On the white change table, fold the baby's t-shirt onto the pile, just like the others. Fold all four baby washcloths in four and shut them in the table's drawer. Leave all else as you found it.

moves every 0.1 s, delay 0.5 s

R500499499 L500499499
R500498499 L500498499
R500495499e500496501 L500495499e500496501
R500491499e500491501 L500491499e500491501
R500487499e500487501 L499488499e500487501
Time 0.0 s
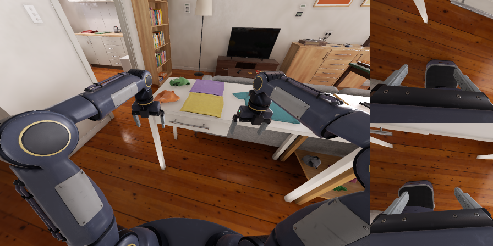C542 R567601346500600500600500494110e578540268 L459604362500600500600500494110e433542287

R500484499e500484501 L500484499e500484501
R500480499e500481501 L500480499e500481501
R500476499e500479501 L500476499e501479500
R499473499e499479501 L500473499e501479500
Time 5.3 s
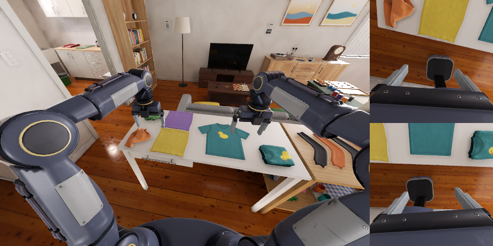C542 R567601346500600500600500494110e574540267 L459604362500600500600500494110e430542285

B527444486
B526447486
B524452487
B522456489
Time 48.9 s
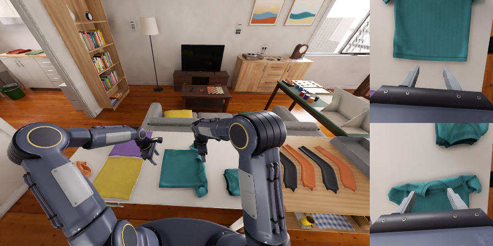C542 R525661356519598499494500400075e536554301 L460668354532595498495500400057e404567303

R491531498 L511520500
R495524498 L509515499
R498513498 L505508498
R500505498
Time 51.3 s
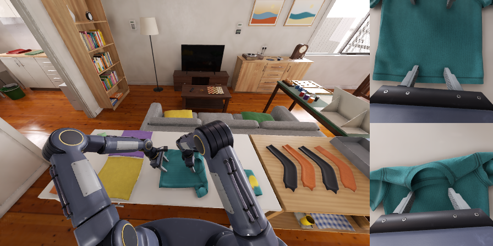C542 R515685355526597499494500400080e520569309 L471686353542590498495500400060e404581313

R519500498
R520499499
R521499499
R521499499
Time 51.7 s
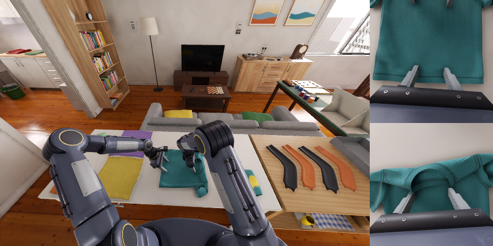C542 R518685355526597499494500400080e521568309 L471685353543590498495500400060e404581313

R520499498e515497503
R520500498e515498503
R520500498e512498502
R521499499e511498502
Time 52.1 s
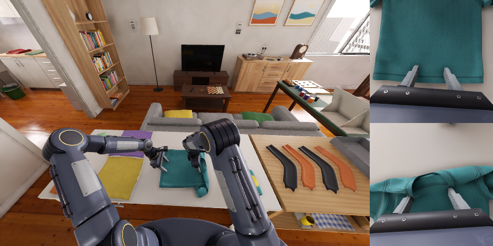C542 R526685354526597499494500400080e526566310 L471685353543590498495500400060e404581313

R520499499e510498502
R521500499
R520499499
R521499498
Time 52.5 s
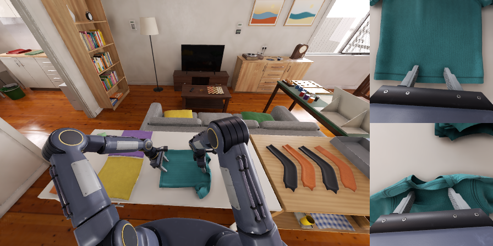C542 R535685354526597499494500400080e532565311 L471685353542590498495500400060e404580313

R520499498
R520498499
R520496499500500500497
R517493499500500501500
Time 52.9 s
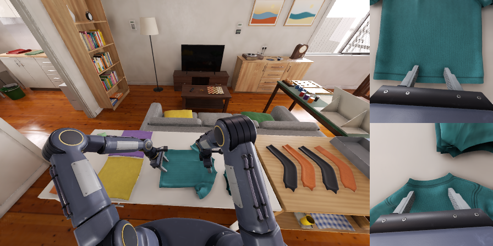C542 R543685354526597499494500400080e536564311 L471685353542591498495500400060e404581313

R514491499500500503490
R509489498500500506500
R506486498501500508491
R503484497501500509500
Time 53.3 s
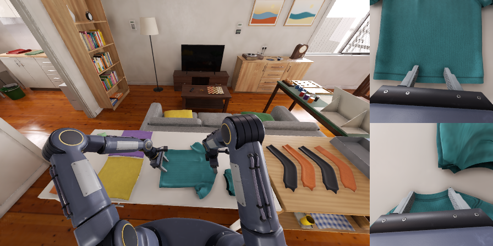C542 R551685353526597499494500400080e541563311 L471685353542591498495500400060e404581313

R502482496500500509492
R501479495500500509500
R500477494500500508496
R500480494500501507500
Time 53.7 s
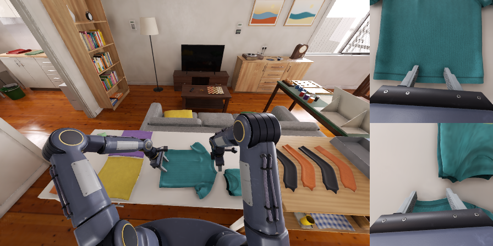C542 R556679353516599499494500400062e550558308 L471685353542591498495500400060e404581313

R499485496500501506500
R499492498
R500497498
hold
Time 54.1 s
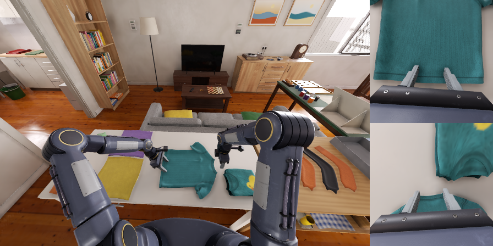C542 R556671351505600500494500400050e561553301 L471685353542591498495500400060e403581313

hold
hold
hold
hold
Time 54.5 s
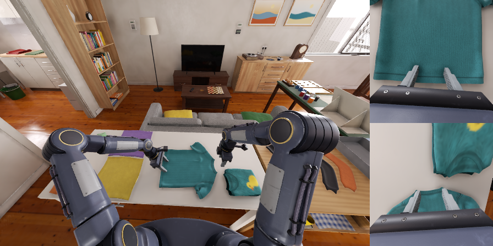C542 R555667350500600500494500400050e564551298 L471685354542591498495500400060e404581314

R500500499
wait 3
R494498490501503500497 L500493498500500504495
R486496479501507500500 L499484496500500508490
R479496469500511500500 L498481491501500511490
R473498463500513500500 L497485487501500512487
R469500459500514499491 L497489480500499513500
R468503459500513499486 L498494474500498513483
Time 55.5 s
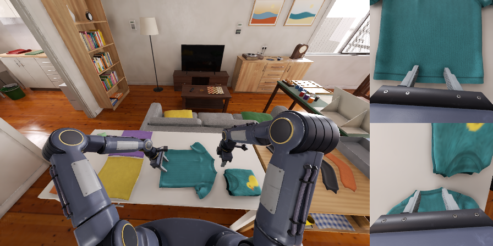C542 R553667347500600500490500400050e564550296 L471683353539592498495500400059e405579313

R468506459500513500500e481493488 L499496469501498513500
R469508460500513501497e479496491 L499498465501498513478
R472512465500511501500e474499495 L499500464500498512500
R476516470500509500500e472503501 L500504466500499510500
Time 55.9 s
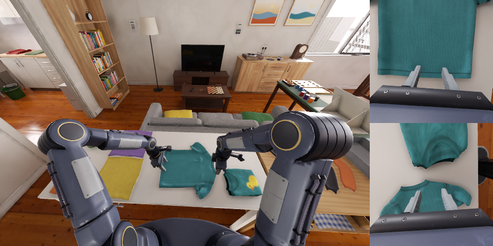C542 R541666332501600501471501404033e556544289 L469678346521598499496500400050e415566310

R482521478499506500500 L500513471500499506500
R488522486 L500519479
R495514493 L501513489499500500500
hold
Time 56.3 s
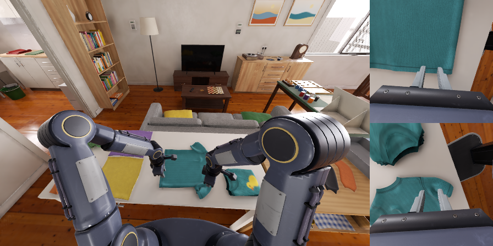C542 R528671316500600501454501411030e546542285 L469677332503600500499500400028e427556307

hold
L500499499
R500501500 L500500499
R500507500 L499502500
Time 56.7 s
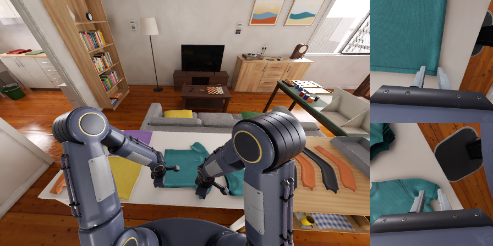C542 R523678311500600500451500413030e537546289 L469683324500600500499500400028e434556309

R500513500 L498504502
R500516500 L498505503
R500515499 L498505502
R500509499 L499503500
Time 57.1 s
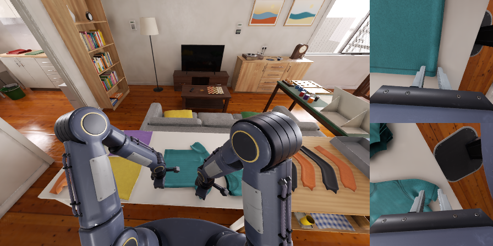C542 R523678311500600500451500413030e537546289 L469683324500600500499500400028e434556309

hold
hold
hold
R501500499 L500500499
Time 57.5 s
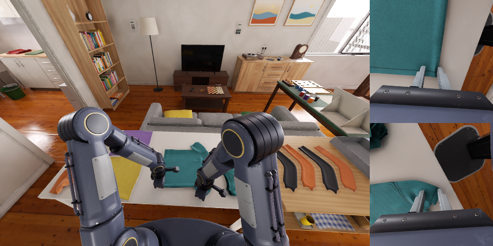C542 R523685311500600500451500413030e533550295 L468686326500600500499500400028e434558311

R501501499 L500501499
L500501499
R500501499 L500501499
R500502499 L500502499
R500502499
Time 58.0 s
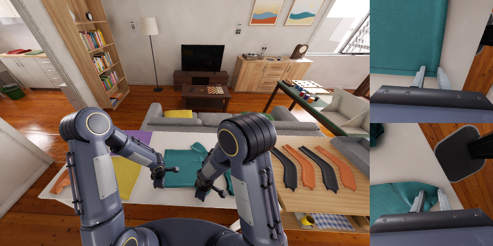C542 R523686311500600500451500413030e532551296 L468686326500600500499500400028e435558311

R500502499500500500494 L500502499500500500495
hold
R501502499500500500494
hold
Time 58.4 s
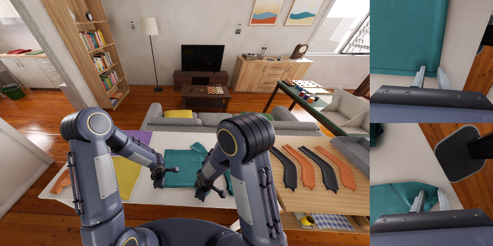C542 R523686311500600500451500413030e532551296 L468686326500600500499500400028e435558312

L500501498
hold
R500501499500500500493 L500502499499500501495
hold
R501502499500500500495 L500501500500500500494
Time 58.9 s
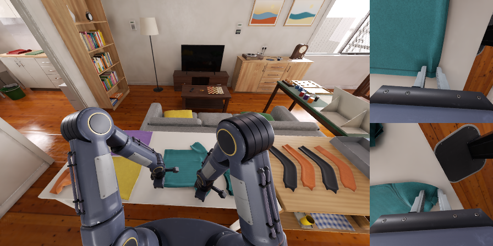C542 R523686311500600500451500413024e532551297 L468686326500600500499500400023e435558312

L500501502
R500501498500500499493 L500502502500500500494
R500502499500500499494 L501502502500500500494
R501502499500500500495 L500501502
